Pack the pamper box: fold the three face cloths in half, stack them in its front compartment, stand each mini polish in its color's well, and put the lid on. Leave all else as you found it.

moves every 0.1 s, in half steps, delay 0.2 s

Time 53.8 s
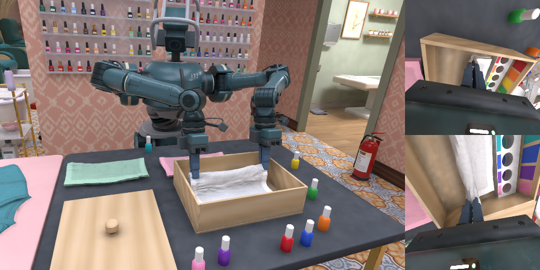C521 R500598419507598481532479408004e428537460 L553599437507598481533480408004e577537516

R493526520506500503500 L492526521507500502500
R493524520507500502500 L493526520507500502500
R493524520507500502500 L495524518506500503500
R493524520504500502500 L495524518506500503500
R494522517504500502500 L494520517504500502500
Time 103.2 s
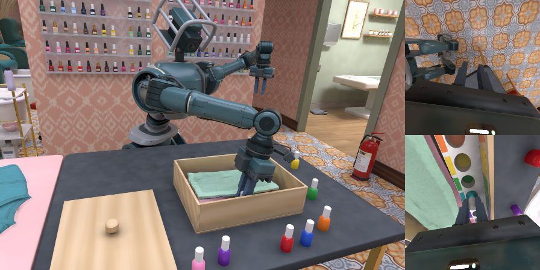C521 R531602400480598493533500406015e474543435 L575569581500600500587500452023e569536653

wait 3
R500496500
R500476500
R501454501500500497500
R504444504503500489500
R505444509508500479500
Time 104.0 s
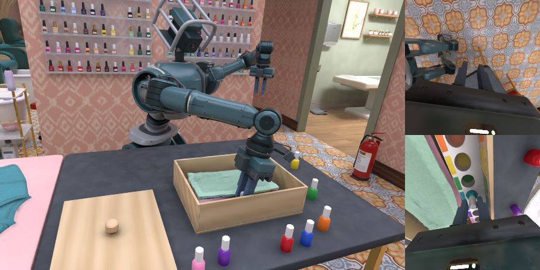C521 R531600400480598493533500406022e474542435 L575569581500600500587500452023e569536653

R507444510511500474500
R508448512510500475500
R507466507505500485500
R503488503502500493500
R500500500
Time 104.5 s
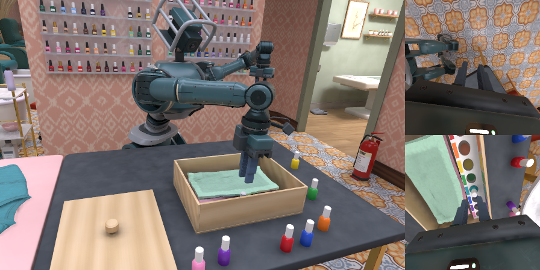C521 R533586402497600499533500406022e466538434 L575569581500600499587500452023e569536653

hold
B500500501
B500500508
B500500521
B501500537
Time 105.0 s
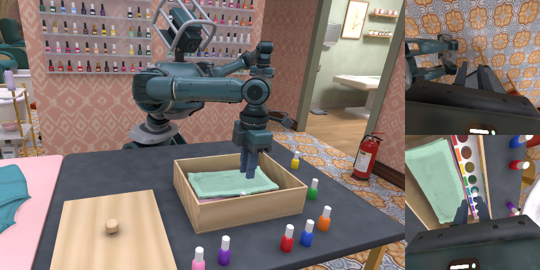C521 R533584402500600500533500406022e465538434 L575569581500600500588500452023e569536653

B501500551
B502500562
B502501571
B502501575
B501501575
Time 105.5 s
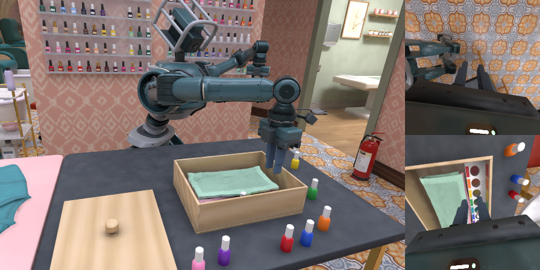C521 R556584413500600500546500411022e484538434 L572569596500600500593500465023e556536666

B501500572
B501500565
B501500554
B501500542
B501500527
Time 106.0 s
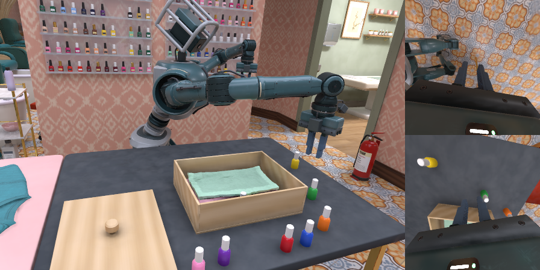C521 R593584440500600500568500426022e518538442 L561569621500600499599500490023e528536684

B501500511
hold
hold
hold
hold
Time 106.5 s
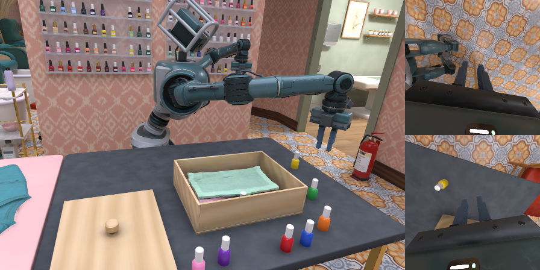C521 R604584451500600500574500433022e529538447 L557569629500600499600500499023e517536689

R480506467500508500512
R464512433500516500500
R452516414500522500500
R454516420500522500500
R460518426500522500500
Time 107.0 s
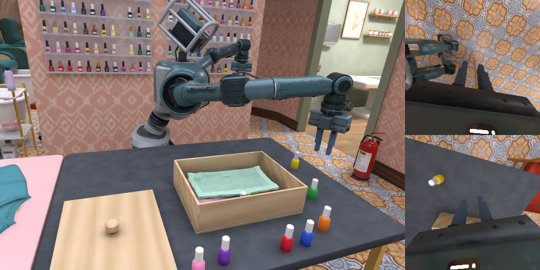C521 R600585444500600500570500428031e525540444 L557569629500600499600500499023e518536689

R465524435500520500500
R474534453
R484540471499504501500
R492528488
hold
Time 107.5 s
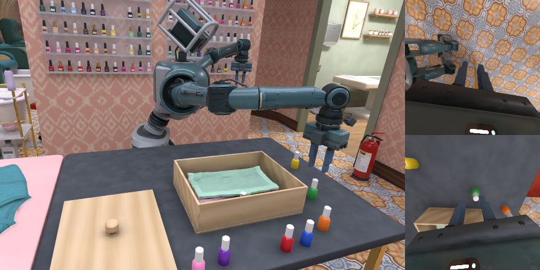C521 R590591427501600500557500418034e516544438 L557569628500600500600500499023e517536689

hold
hold
R500514497
R500528494
R499532496
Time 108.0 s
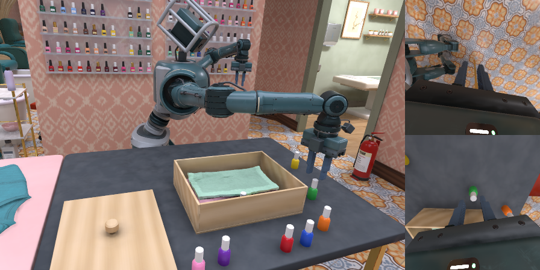C521 R589595425500600500556500417034e515545437 L557569628500600500600500499023e517536689

R499528499
R500524500
R500522500
R500514500
hold
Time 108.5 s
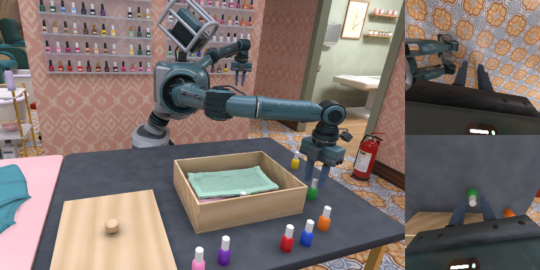C521 R589602424500600500557500418034e515548437 L557569628500600500600500499023e517536689

hold
hold
R500500500500500500496
hold
R500500500500500500496
R500500500500500500496
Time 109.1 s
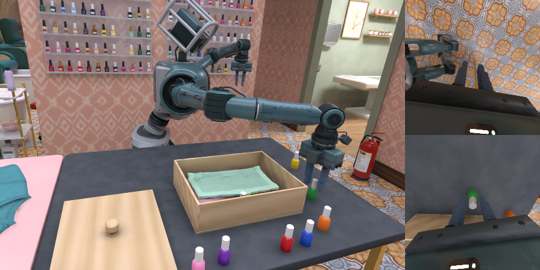C521 R589603424500600500557500418031e515548436 L557569628500600500600500499023e517536689

R500500500500500500496
R500500500500500500496
R500500500500500500496
R500500500500500500496
R500500500500500500496
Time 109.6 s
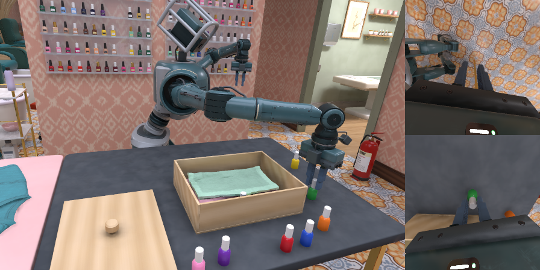C521 R589603424500600500557500418022e515548436 L557569628500600500600500499023e517536689

R500500500500500500496
R500500500500500500496
hold
R500500500500500500496
hold
R500500500500500500505
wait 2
R499468499
R499436499
